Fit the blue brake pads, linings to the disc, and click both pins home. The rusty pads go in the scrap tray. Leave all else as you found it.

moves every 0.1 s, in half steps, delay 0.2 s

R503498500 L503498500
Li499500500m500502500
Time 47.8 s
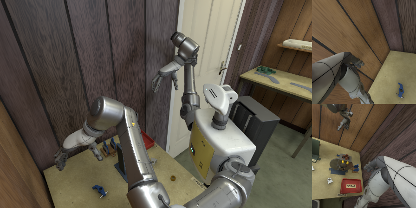C532 R513596443500600500402500481104t509490633i525612635m507613635r489613631e556577527 L434617347500600500598500519104t509510633i525388635m506387635r489387631e507600283

Li497500500m499521498r499511501
Li494500500m498547484r499545493
L503498497i493500500m500558458r500563468
Lm501542454r501554444
Li497500500m502518467r502525450
Lr501505472
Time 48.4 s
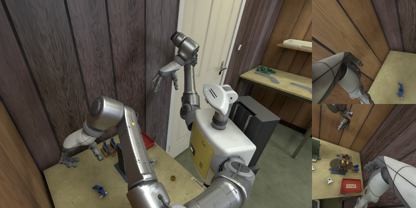C532 R513596443500600500402500481104t509490633i525612635m507613635r489613631e556577527 L434617347500600500598500519075t509510633i517388635m506449598r488452600e507600283

Lm500501493
Lm500500495r500500497
R503496497 L503496500m500500496
R503490497e499488499 L503488500e499492501
R503480497e499478499 L503478500e499480501
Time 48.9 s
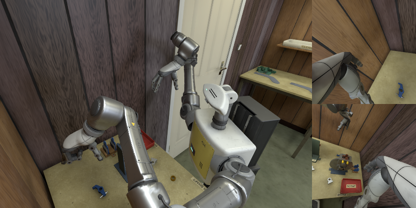C532 R513595443500600500402500481104t509490633i525612635m507613635r489613631e556577527 L434617347500600500598500519074t509510633i516388634m506453581r489457572e507600283

R503468500e499468501 L503468497e499470499
R503460500e500460500 L503460497e499464499
R503450500e500454497 L501450499e499456501
R504444499e502450496 L503442500e498452504
R504444499e502450496 L503444500e498452504
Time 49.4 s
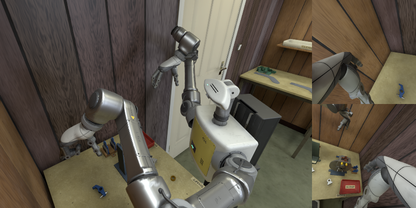C532 R513587443500600500402500481104t509490633i525612635m507613635r489613631e557568527 L434608347500600500598500519074t509510633i516388634m507453580r489457571e507592283

R503452497e499452499 L504452499e499456501
R501458499e497456500 L503458497e500458500
R501456499e499456499 L501456499e500458500
R503456500e500456500 L501456499e499460501
R504456499e500456500 L503454500e499458501
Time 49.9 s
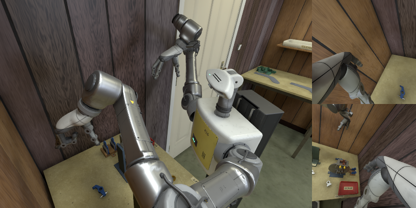C532 R513574443500600500402500481104t509490633i525612635m507613635r489613631e557556527 L434596347500600500598500519074t509510633i516388634m507453580r489457571e507580284

R504454499e499456499 L504454499e499458501
R504456499e499456499 L504456499e499460501
R501458499e497456500 L501458499e497460500
R501458499e497456500 L501456499e499458501
R503454500e499456499 L501454499e499458501
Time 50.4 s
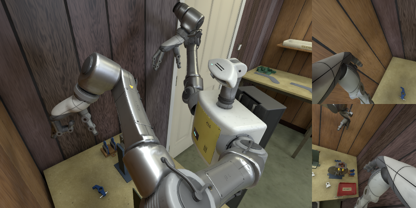C532 R513563443500600500402500481104t509490633i525612635m507613635r489613631e557545527 L434585347500600500598500519074t509510633i516388634m507453580r489457571e507569284

R504456499e500456500 L504456499e500460500
R504454499e500454497 L504454499e499458501
R503456497e499456499 L504454499e499458501
R503458497e499456499 L501456499e499460501
R503458500e500456500 L501458499e499460501
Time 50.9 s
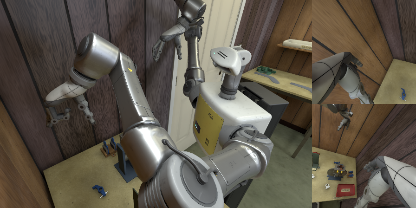C532 R513552443500600500402500481104t509490633i525612635m507613635r489613631e557534527 L434573347500600500598500519074t509510633i516388634m507453580r489457571e507557284

R503456500e500456500 L501456499e500458500
R504456499e499456499 L504456499e500458500
R504456499e499456499 L504456499e499460501
R504460499e497458500 L504462499e499462499
R501470499e496460504 L503468500e497466497
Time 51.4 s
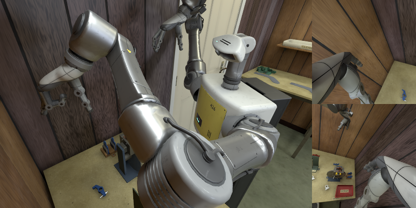C532 R513541443500600500402500481104t509490633i525612635m507613635r489613631e557523527 L434562347500600500598500519074t509510633i516388634m507453580r489457571e507546284

R501480499e496472504 L503480500e497476497
L503490500
hold
L503496497
hold
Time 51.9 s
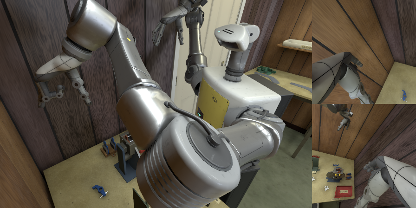C532 R513537443500600500402500481104t509490633i525612635m507613635r489613631e556517527 L434558347500600500598500519074t509510633i516388634m507453580r489457571e507541283

hold
hold
L516526515491514502500t501495501i500507501
L530558530481528506500t501491501i500511501
L540584542474538507500t502489501i500513501
L546594548471544507500t502490500i500511500
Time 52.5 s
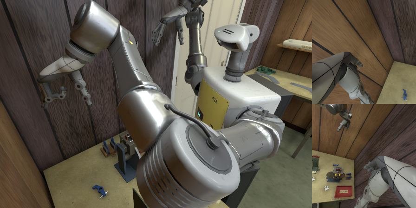C532 R513537443500600500402500481104t509490633i525612635m507613635r489613631e556517527 L436564350498600494599503510065t509505634i516395635m507453580r489457571e506543282

L548602551470548508500t502491500i500510500
L550602552470550508500t502491500i500510500
L551604551470550508500t502490500i500511500e481544506
L551604551470548508500t502490500i500511500e478542512
L550604549470548508500t502491500i500511500
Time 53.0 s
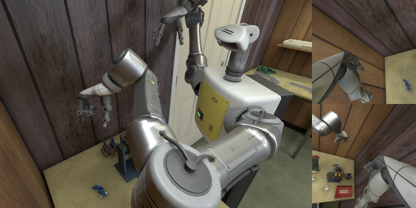C532 R513537443500600500402500481104t509490633i525612635m507613635r489613631e556517527 L447589362482594471594508467041t512490634i516412636m507453580r489457571e502554282

L549602548471548507500t502491500i500511500
L545590540473542506500t501492500i500511500
L537572532478532506500t501493500i500506500
L522540518489518502500t501492500i500506500
L511514506497508500500i500501500
